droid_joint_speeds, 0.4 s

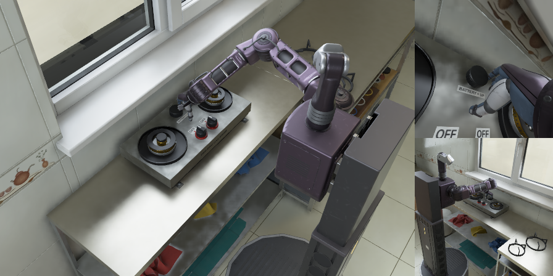R joints 100 22 -121 94 57 -67 106, 576 -74 80, 0 0 -100, 94 -34 0, 45, tips 13 3 105, 10 84 104, 6 37 62, -9 34 56, -18 33 50. Torso joints 620. Base. Camera -209 808 1232, 41 -53 -74, -79 -61 0

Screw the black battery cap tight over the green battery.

[-0.01, -0.21, 0.00, -0.02, 0.05, -0.09, 0.15, 0.51, 0.000, 0.000, 0.000, 0.003, -0.013, 0.002, 0.000, 0.000, 0.000, 0.000, 0.000, 0.000, 0.000, 0.000, 0.000, 0.001, -0.001, 0.000, 0.000]
